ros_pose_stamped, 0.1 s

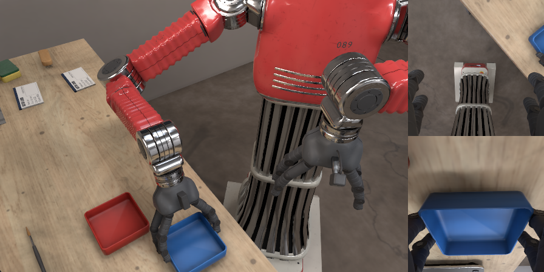R 568 -243 924, 29 29 -91, -70 72 0, 109, tips 18 -62 148, 18 63 148, -18 63 148, -18 -62 148. L 518 -4 1097, 0 0 -100, 0 -100 0, 126, tips 18 74 147, 18 -74 147, -18 -74 147, -18 74 147. Camera 957 -129 1625, -70 -14 -70, -20 98 0
right_pose: {position: {x: 0.5678, y: -0.2429, z: 0.9240}, orientation: {x: -0.369, y: 0.906, z: 0.079, w: 0.194}}
right_gripper: {position: 0.1093}
right_thumb: {thumb_x: 0.0184, thumb_y: -0.0624, thumb_z: 0.1476}
right_index: {index_x: 0.0184, index_y: 0.0629, index_z: 0.1477}
right_middle: {middle_x: -0.0184, middle_y: 0.0627, middle_z: 0.1478}
right_ring: {ring_x: -0.0184, ring_y: -0.0621, ring_z: 0.1479}
left_pose: {position: {x: 0.5178, y: -0.0037, z: 1.0966}, orientation: {x: 1.000, y: 0.000, z: -0.001, w: 0.001}}
left_gripper: {position: 0.1261}
left_thumb: {thumb_x: 0.0184, thumb_y: 0.0740, thumb_z: 0.1466}
left_index: {index_x: 0.0184, index_y: -0.0740, index_z: 0.1466}
left_middle: {middle_x: -0.0184, middle_y: -0.0740, middle_z: 0.1466}
left_ring: {ring_x: -0.0184, ring_y: 0.0741, ring_z: 0.1465}

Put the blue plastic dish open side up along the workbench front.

right_pose: {position: {x: 0.5677, y: -0.2432, z: 0.9245}, orientation: {x: -0.369, y: 0.906, z: 0.079, w: 0.195}}
right_gripper: {position: 0.1095}
right_thumb: {thumb_x: 0.0184, thumb_y: -0.0629, thumb_z: 0.1478}
right_index: {index_x: 0.0184, index_y: 0.0639, index_z: 0.1477}
right_middle: {middle_x: -0.0184, middle_y: 0.0634, middle_z: 0.1478}
right_ring: {ring_x: -0.0184, ring_y: -0.0627, ring_z: 0.1479}
left_pose: {position: {x: 0.5177, y: -0.0037, z: 1.0968}, orientation: {x: 1.000, y: 0.000, z: -0.001, w: 0.000}}
